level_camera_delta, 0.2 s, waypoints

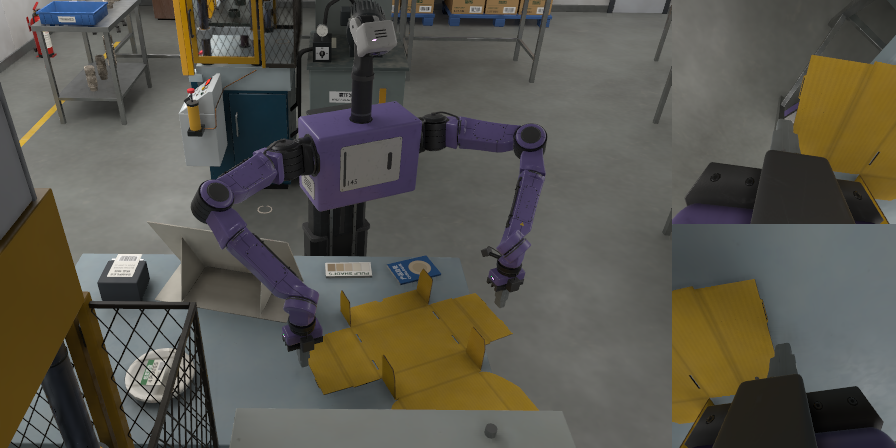R -69 1187 1094, 1 100 1, -92 1 -38, 0. L 508 1188 1334, -1 100 1, -93 0 -38, 0. Base. Camera 2047, 1 56 83, 100 -1 0

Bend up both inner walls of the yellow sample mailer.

R499517500499500500500 L501517500499500499501 B500500500
